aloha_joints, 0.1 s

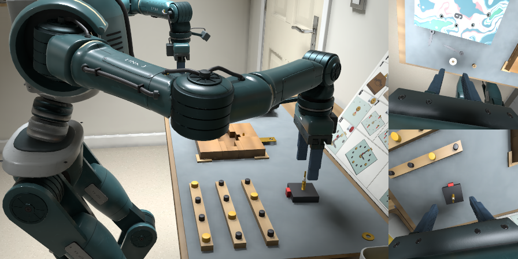R joints 80 44 -81 84 -97 90 44, 529 -258 89, 1 0 -100, 9 100 0, 74. L joints 87 79 -88 138 -92 90 -120, 300 283 120, 0 0 -100, 2 -100 0, 40. Torso joints 380. Base. Camera 218 -958 498, 9 91 -41, 99 -10 0
[1.517, 1.380, -1.544, 2.408, -1.597, 1.564, -2.091, 0.36, 1.391, 0.774, -1.419, 1.464, -1.702, 1.575, 0.768, 0.67, 0.380, 0.000, 0.000, 0.000]

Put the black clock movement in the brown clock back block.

[1.517, 1.379, -1.544, 2.408, -1.597, 1.564, -2.091, 0.36, 1.384, 0.773, -1.422, 1.462, -1.706, 1.567, 0.766, 0.67, 0.380, 0.000, 0.000, 0.000]
